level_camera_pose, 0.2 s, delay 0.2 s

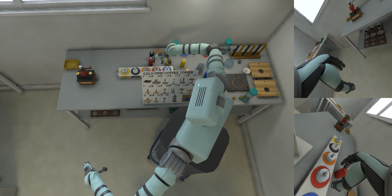R 77 1277 868, 0 100 0, -96 0 27, 50, tips 12 8 105, 18 71 105, 3 71 106. L -366 1280 69, 0 100 0, 77 0 -64, 51, tips 13 -8 105, 18 -71 106, 4 -71 105. Base. Camera 1419, -1 92 40, 100 1 0
R519819467500600500404500527050t500500500i500500500m500500500 L408820267500600500577500436051t500500500i500500500m500500500 B500500500

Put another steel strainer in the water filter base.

R520819467500600500404500527050 L409819268500600500577500436051i500499500 B467482390
